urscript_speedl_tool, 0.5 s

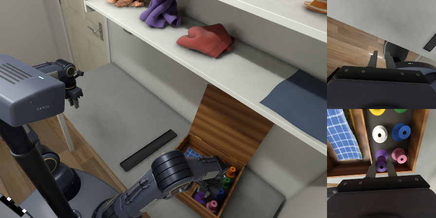R 275 927 412, 0 100 0, 81 0 -59, 29. L -382 793 782, 0 100 0, 88 0 -48, 23. Base. Camera 1835, 7 70 71, 99 -10 0

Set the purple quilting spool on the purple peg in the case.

speedl(in_tool([0.002, 0.004, 0.020, 0.00, 0.00, 0.00]), a=5) # right
rq_move(199) # right
speedl(in_tool([0.000, 0.000, 0.000, 0.00, 0.00, 0.00]), a=5) # left
rq_move(202) # left
set_base([0.000, 0.000, 0.000])
